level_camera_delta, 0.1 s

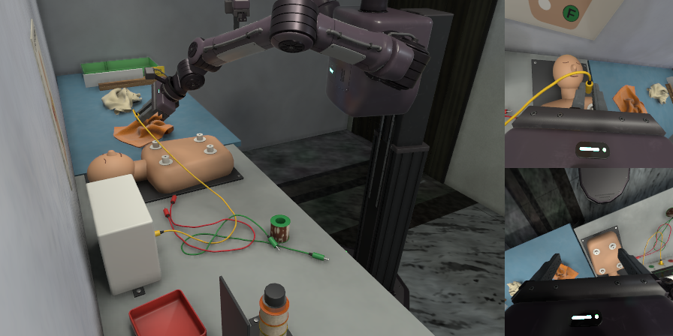R -39 232 1259, 0 100 0, 17 0 -98, 110. L -321 411 1044, -76 63 16, -17 -42 89, 12. Base. Camera 1448, 0 49 87, 100 -1 0

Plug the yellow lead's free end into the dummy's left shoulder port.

R500500500500500500500 L498513540480509511488 B500500500
